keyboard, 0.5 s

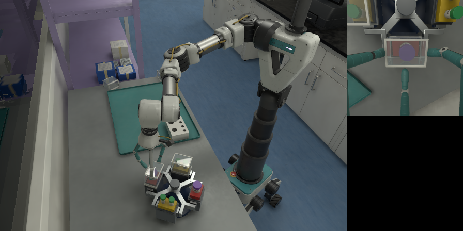R -91 876 666, -5 100 -5, -74 -7 -66, 62, tips 0 -47 199, 42 27 199, -13 7 195. Base. Camera 1054, 1 66 75, 100 -1 0

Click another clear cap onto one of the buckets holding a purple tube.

> a2 f6 i1 l5 x15
